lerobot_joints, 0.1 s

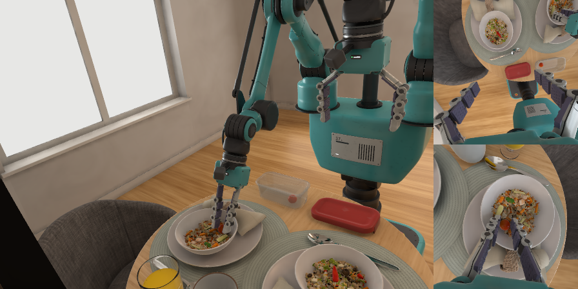R joints -5 50 144 -4 64 3, 704 -135 813, 44 -3 -90, 4 -100 5, 24. L joints -3 19 103 0 90 3, 567 147 1082, 0 0 -100, 0 -100 0, 116. Torso joints 135. Camera 1150 330 1328, -65 -64 -41, -65 75 -14
{"right_j1.pos": -5.1, "right_j2.pos": 49.8, "right_j3.pos": 144.2, "right_j4.pos": -4.1, "right_j5.pos": 64.0, "right_j6.pos": 3.0, "right_grip.pos": 21, "left_j1.pos": -3.4, "left_j2.pos": 19.2, "left_j3.pos": 103.3, "left_j4.pos": 0.0, "left_j5.pos": 89.9, "left_j6.pos": 3.3, "left_grip.pos": 100, "t1.pos": 134.8}

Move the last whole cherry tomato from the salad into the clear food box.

{"right_j1.pos": -5.1, "right_j2.pos": 48.2, "right_j3.pos": 143.1, "right_j4.pos": -4.2, "right_j5.pos": 64.0, "right_j6.pos": 3.0, "right_grip.pos": 20, "left_j1.pos": -3.4, "left_j2.pos": 19.2, "left_j3.pos": 103.3, "left_j4.pos": 0.0, "left_j5.pos": 89.9, "left_j6.pos": 3.3, "left_grip.pos": 100, "t1.pos": 134.8}
